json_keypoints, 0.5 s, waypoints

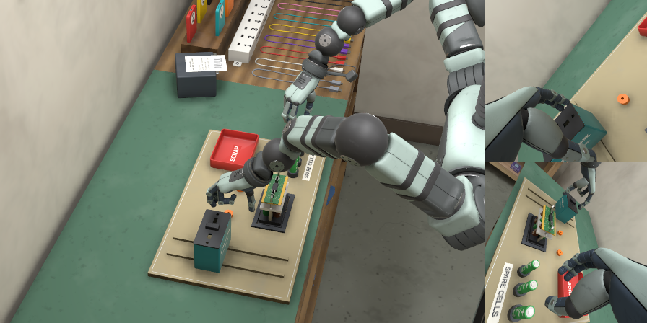R 462 -197 1000, 0 -1 -100, 58 81 -1, 34, tips 12 16 104, 20 63 105, 5 62 105, -8 34 55. L 553 118 983, 0 0 -100, -100 -1 0, 71, tips 12 3 105, 20 -81 106, 5 -81 105, -9 -34 55. Base. Camera 265 1357 2236, 16 -73 -66, -97 -23 2
{"right": {"points": [462.6, -196.8, 1119.6, 446.6, -219.5, 999.7, 478.0, -175.4, 999.4], "thumb": [12.1, 15.8, 104.4], "index": [20.2, 62.7, 105.5], "middle": [5.0, 62.3, 105.1], "ring": [-8.4, 33.7, 55.3]}, "left": {"points": [552.2, 118.0, 1102.5, 507.2, 117.4, 982.3, 598.3, 117.9, 982.7], "thumb": [12.2, 2.5, 104.8], "index": [20.1, -81.1, 105.7], "middle": [5.2, -81.3, 105.3], "ring": [-8.6, -34.1, 55.2]}, "base": [0.0, 0.0, 0.000]}

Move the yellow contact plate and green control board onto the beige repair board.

{"right": {"points": [462.4, -197.6, 1119.5, 446.4, -220.4, 999.6, 478.0, -176.1, 999.4], "thumb": [12.3, 16.2, 104.4], "index": [20.2, 62.1, 105.4], "middle": [4.9, 62.4, 105.1], "ring": [-8.3, 33.7, 55.4]}, "left": {"points": [478.2, 1.1, 1093.3, 435.7, 0.0, 972.2, 526.7, 0.6, 974.4], "thumb": [12.3, 2.5, 104.8], "index": [20.1, -80.7, 105.7], "middle": [5.1, -81.5, 105.3], "ring": [-8.6, -34.1, 55.3]}, "base": [-0.2, -0.1, 0.000]}
